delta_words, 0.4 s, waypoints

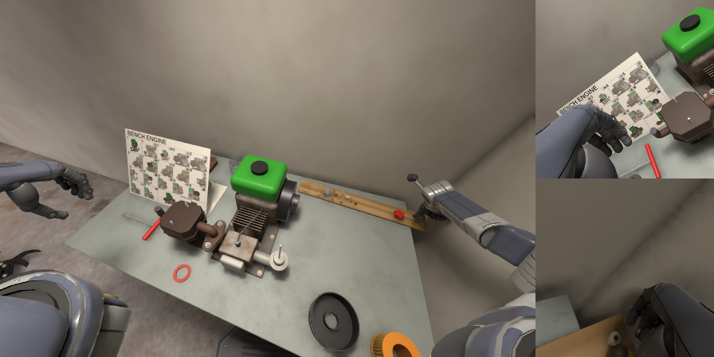R 635 646 389, 0 100 0, 96 0 27, 14, tips 17 26 107, 17 67 108, 7 43 74, -10 40 66, -22 39 59. L -413 314 219, 1 100 0, -25 0 -97, 35, tips 15 -22 124, 21 -72 126, 4 -72 125, -13 -73 121, -28 -74 110. Base. Head 5 47. Camera 676, 0 73 68, 100 0 0

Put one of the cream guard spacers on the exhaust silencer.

R right 1 down 24 near 1 cw 1 open 1t500501500i499500500m500500499r500500500l500500500 L right 0t500500501i500500500m500500500r500500500l499501500 B500500500
